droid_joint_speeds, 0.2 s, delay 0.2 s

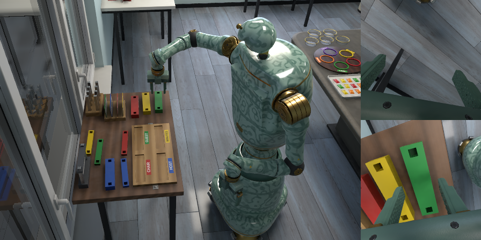R joints 46 72 -39 112 113 -114 -1, 431 -403 856, 0 0 -100, -94 33 0, 56. L joints -3 9 -7 125 61 -139 76, 317 233 685, 0 0 -100, -18 98 0, 110. Torso joints 257. Base. Camera 917 1064 2029, -29 -69 -67, -93 37 2

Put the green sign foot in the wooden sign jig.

[0.00, 0.00, -0.02, 0.00, -0.03, 0.04, -0.02, 0.49, 0.00, 0.00, 0.00, 0.00, 0.00, 0.00, 0.00, 0.00, -0.001, 0.000, 0.000, 0.00]
